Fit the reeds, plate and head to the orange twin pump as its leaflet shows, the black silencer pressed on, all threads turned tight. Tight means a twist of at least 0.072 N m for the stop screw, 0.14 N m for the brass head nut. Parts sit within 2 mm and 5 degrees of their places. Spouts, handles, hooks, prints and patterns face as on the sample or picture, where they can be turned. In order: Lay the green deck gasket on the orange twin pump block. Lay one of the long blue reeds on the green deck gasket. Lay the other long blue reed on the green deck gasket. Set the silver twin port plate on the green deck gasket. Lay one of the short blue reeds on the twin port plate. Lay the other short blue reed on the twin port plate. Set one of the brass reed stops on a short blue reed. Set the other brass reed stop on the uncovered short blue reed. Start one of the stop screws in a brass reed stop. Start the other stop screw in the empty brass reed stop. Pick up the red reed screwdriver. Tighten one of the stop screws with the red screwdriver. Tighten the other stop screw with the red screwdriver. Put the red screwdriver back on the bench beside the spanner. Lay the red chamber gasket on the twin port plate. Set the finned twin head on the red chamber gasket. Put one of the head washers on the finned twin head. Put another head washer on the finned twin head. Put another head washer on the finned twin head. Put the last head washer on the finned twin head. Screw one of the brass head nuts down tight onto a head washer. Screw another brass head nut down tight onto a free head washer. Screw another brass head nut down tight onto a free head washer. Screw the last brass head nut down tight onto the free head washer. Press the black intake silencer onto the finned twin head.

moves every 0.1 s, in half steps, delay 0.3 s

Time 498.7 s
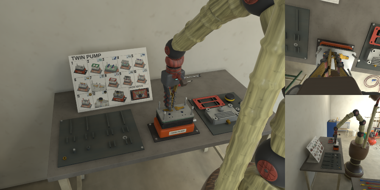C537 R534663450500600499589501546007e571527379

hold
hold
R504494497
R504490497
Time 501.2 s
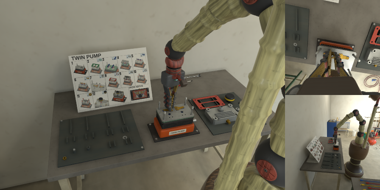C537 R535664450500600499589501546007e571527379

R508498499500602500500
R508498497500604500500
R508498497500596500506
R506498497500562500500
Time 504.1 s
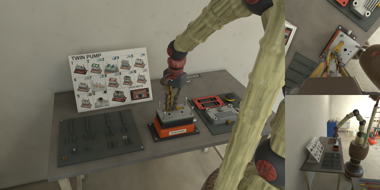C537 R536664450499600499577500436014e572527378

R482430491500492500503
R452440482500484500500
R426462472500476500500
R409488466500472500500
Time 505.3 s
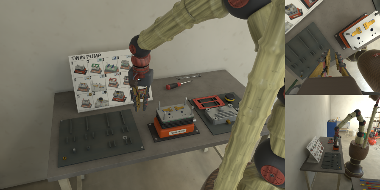C537 R498656436501600499596499471017e559527373

R409526465500474502500
R409528465500474502500
R409528465500472502500
R411526464498472502500
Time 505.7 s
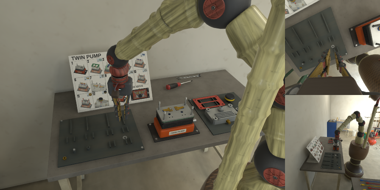C537 R478662429501600499600499492017e547532374

R411526464498474502500
R409526465501474504500
R409526465501472504500
R411526464500472502500
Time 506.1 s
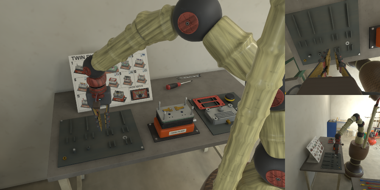C537 R458668421502600499599498512017e534540375

R413528466500474502500
R426530472498478502500
R446532479498484502500
R473530486500492502500
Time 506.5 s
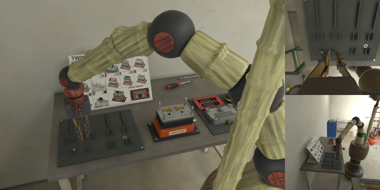C537 R438675414502600500595498532017e520550374

R491524493
R502510498
hold
R502496500
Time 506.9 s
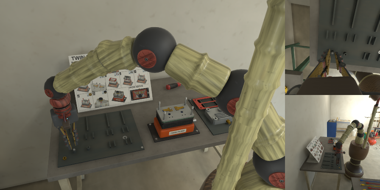C537 R428682410502600499591499541017e511559373

hold
R502500500
R502506500
R502514502500498500500
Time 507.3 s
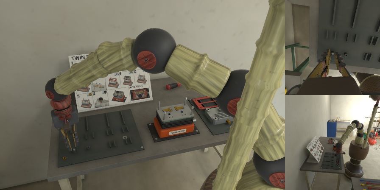C537 R428683410501600499591499541017e510560373

R502518502
R502516500
R502508498
hold
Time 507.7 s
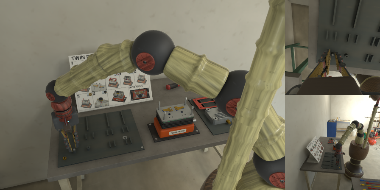C537 R427686411501600499591499542017e510562374

hold
R504496497500500502491
hold
hold
hold
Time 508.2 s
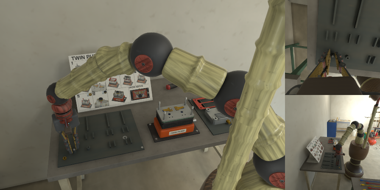C537 R427688411501600499591499542017e509563374

hold
hold
hold
hold
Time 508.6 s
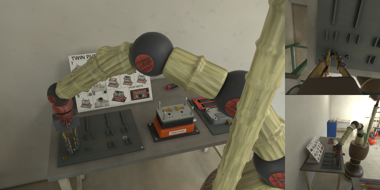C537 R428688411500600499591500542015e509563374

hold
hold
R502494500500500500510
hold
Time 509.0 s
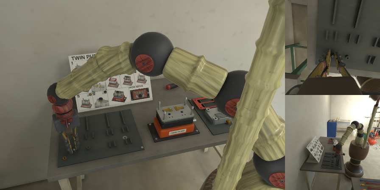C537 R428688411500600499591500542015e509563374

hold
hold
R502496498
R502498498500500500492
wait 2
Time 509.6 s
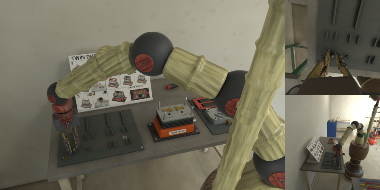C537 R427688411500600499591500542022e509563374

hold
hold
hold
R504484497
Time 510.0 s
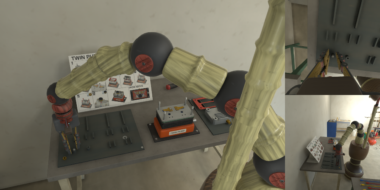C537 R427688411501600499591500542025e509563374

R504474497
R502472498
R502478498
R502486500500500502500
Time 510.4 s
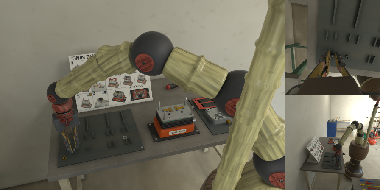C537 R427687411501600499591500542017e509562374

hold
hold
hold
R504504497
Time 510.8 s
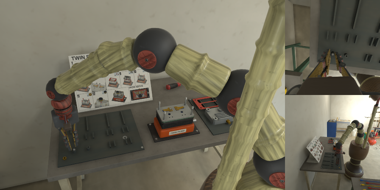C537 R427684411500600499591501542017e511560373

R503514495500502500500
R503518495
R502516498
R504508499
R504500499
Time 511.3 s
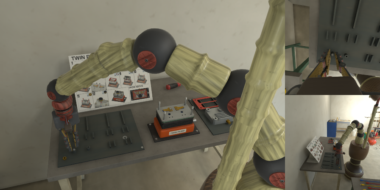C537 R428685410500600499591501541017e510561373

hold
R502494498500500500491
R502496498
hold
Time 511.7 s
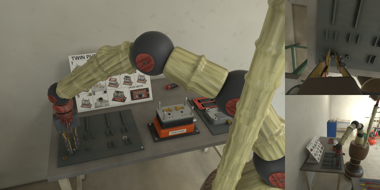C537 R428688410500600499591500541017e510562374

hold
hold
hold
hold
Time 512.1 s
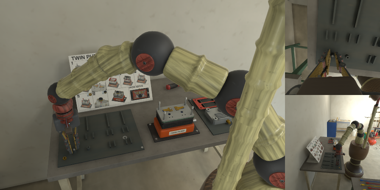C537 R428688410500600499591500541017e510562374

hold
R502500498500500500497
hold
hold
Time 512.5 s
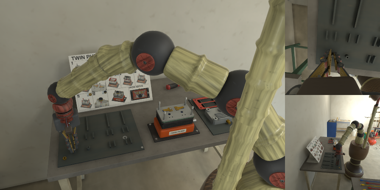C537 R428688410500600499591500541008e510562374

R502490498
R504478499
R504456499
R511442502
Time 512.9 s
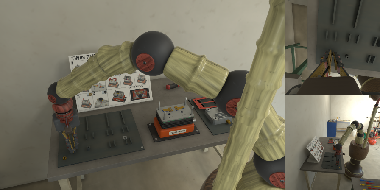C537 R428688410500600499591500541008e509562374

R540442511
R575450524500498500500
R595460533
R599466536
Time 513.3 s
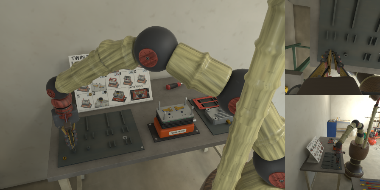C537 R428681411500600499591501541007e512558373

R601470536
R601472534502498498500
R601472534
R601470536
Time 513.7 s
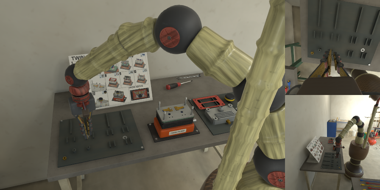C537 R446672417499600499591501542007e525546374

R601470536500498498500
R601470536
R601472536
R601470536
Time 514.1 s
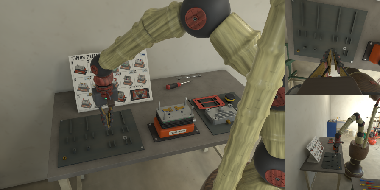C537 R468666425499600500590501543007e539537374

R603470535500498498500
R603470535
R601470536
R601470536502498498500
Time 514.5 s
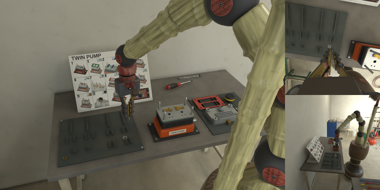C537 R489661433499600499590501543007e553530374

R601470536
R601472536
R602480538
R599494536501498496500
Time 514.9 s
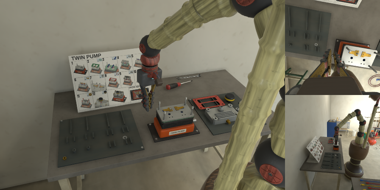C537 R511655441499600499589501545007e565525372

R584516531
R565534524
R538538512
R517528503
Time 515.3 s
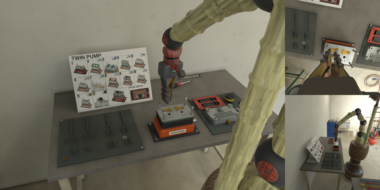C537 R530651447499600499589501545007e574523372

R504514499
R502502498500500500500
hold
hold
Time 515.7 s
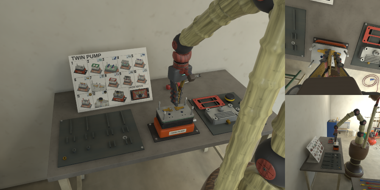C537 R542659452500600499589500546008e575525376

R502498500
R502502500
R502504500
R502506500
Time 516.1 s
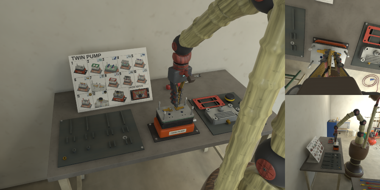C537 R542660452500600499589500546008e575525376

R502506500
R502508500
R502506498
R502506498
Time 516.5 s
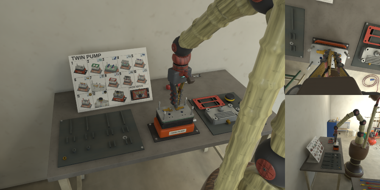C537 R542661452500600499589500546008e574526377

R502506498
hold
R502496498
hold
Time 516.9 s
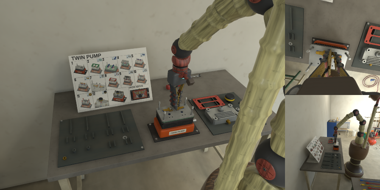C537 R542664452500600499589500546008e574526378

hold
hold
hold
hold
R504498499500540500500
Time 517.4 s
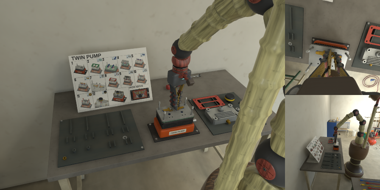C537 R542664452500600499589500546008e574527379

R508500501500582500500
R508500499502600500500
R508500499502602500500
R508500497500602500500
R508500497500596500506
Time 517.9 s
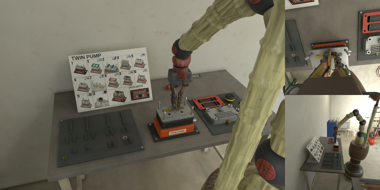C537 R542664452500600499600500509008e574527379

R506500497500564500500
R504500497500520500500
R500498500500464500500
R498496500500418500500
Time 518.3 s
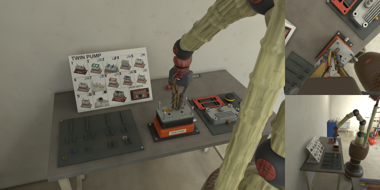C537 R543664452500600499581499442008e574527378

R498496500500396500500
R498496498500392502494
R496496499500396502500
R497496496500406500500
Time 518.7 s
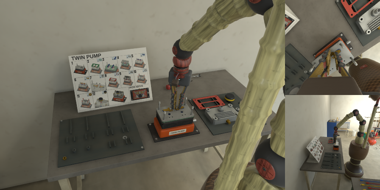C537 R543664452501600499596499473014e574527379

R497498496500438500500
R500498498500480500500
R504498499500536500500
R506498501500576500506
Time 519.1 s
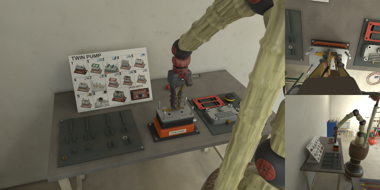C537 R542664452501600499590500544009e574527379

R506498499500562500500
R504496499502528500500
hold
hold
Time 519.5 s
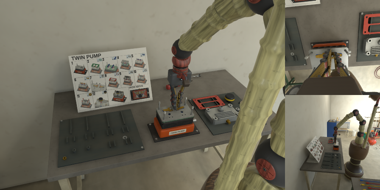C537 R542664452501600499599500516008e574527379

R502498498
hold
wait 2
R504484497
R504468499
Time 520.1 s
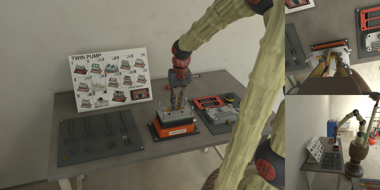C537 R542664452501600500600499509014e574527379

R502442502
R504426510500502500536
R505440544500516502500
R509472580498532502500
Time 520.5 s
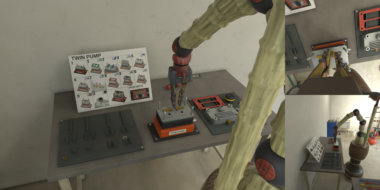C537 R542660452501600500600499510014e574526377

R511506600498540500500
R511528602500540500500
R510534596502540500500
R512534593502542500500
